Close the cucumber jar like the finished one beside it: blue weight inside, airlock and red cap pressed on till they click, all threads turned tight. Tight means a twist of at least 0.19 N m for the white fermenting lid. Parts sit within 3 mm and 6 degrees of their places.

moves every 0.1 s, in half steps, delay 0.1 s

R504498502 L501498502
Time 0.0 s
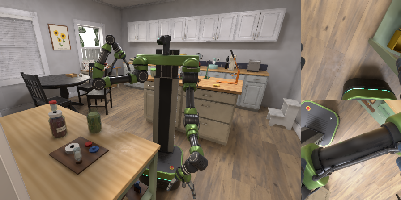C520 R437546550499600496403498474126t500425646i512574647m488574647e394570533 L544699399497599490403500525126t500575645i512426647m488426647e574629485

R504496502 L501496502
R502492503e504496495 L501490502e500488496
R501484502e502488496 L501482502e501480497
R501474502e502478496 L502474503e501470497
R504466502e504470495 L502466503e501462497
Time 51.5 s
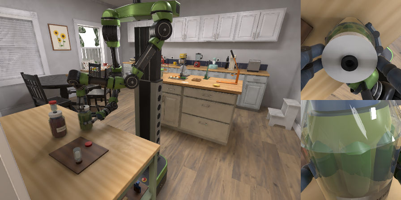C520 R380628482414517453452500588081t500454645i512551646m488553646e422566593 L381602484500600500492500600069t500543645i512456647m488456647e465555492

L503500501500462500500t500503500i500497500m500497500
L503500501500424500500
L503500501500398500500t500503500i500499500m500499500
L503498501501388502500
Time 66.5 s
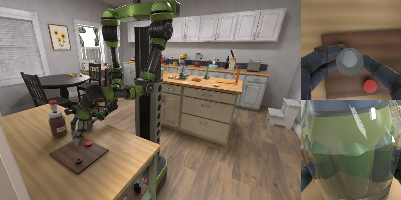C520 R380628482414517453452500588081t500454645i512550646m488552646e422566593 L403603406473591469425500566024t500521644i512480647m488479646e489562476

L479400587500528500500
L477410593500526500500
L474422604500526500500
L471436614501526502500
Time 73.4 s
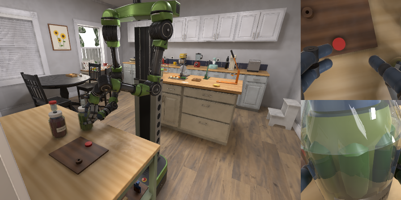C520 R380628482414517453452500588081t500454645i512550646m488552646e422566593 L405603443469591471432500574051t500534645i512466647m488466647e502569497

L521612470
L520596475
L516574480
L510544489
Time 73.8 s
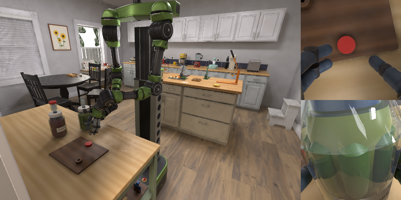C520 R380628482414517453452500588081t500454645i512550646m488552646e422566593 L408622438469591471432500574051t500534645i512466647m488466647e503569497

hold
L503504501
hold
hold
L498506497507500493500
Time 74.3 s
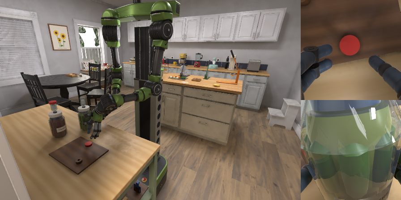C520 R380628482414517453452500588081t500454645i512550646m488552646e422566593 L409626437469591471432501574051t500534645i512466647m488466647e503569497

L492514491515500483500
L486520485523500476500
L483524485525500472500
L483524485527500471500
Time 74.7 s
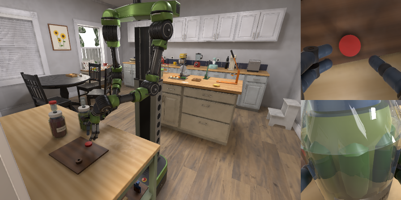C520 R380628482414517453452500588081t500454645i512550646m488552646e422566593 L407629436478595480432500574051t500534645i512466647m488466647e498568492

L484524486527500471500
L487524487526500474500
L491526489521500477500
L494530494515500486500
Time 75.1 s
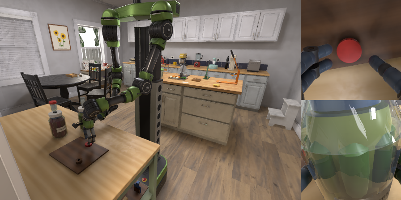C520 R380628482414517453452500588081t500454645i512550646m488552646e422566593 L405634433495600495433500574051t500534645i512466647m488466647e485562480

L498532497507500493500
L500524500
hold
hold
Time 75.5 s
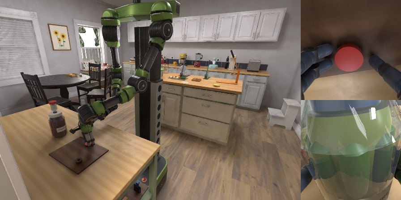C520 R380628482414517453452500588081t500454645i512550646m488552646e422566593 L404639433500600500432500574051t500534645i512466647m488466647e478557474

Lt500496500i500505500m500504500
L504502502500502500500m500505500
Lt500495500
Lt500496500i500505500m500505500
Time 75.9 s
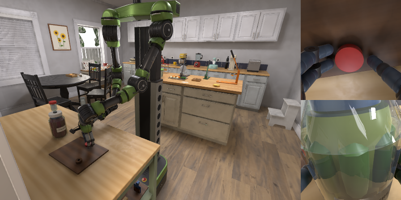C520 R380628482414517453452500588081t500454645i512550646m488552646e422566593 L404639432500600500433500574046t500531645i512468647m488469647e478557474

Lt500496500i500505500m500505500
Lt500496500i500505500m500505500
Lt500496500i500505500m500505500
Lt500501500i500505500m500501500
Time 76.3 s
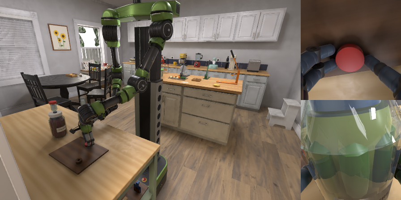C520 R380628482414517453452500588081t500454645i512550646m488552646e422566593 L404639432500600500433500574038t500527645i512470647m488474647e478557474

Lt500501500i500505500
Li500505500
Li500505500
Li500506500
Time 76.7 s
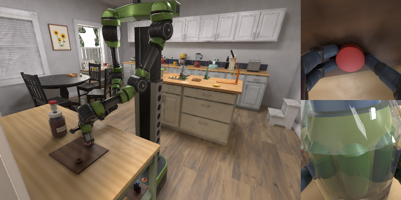C520 R380628482414517453452500588081t500454645i512550646m488552646e422566593 L404639432500600500433500574037t500528645i512474647m488474647e478557474

Li500502500
Lt500489497i500509498m500509498
Lt500477492i500517494m500517495
Lt500470487i500524491m500524492
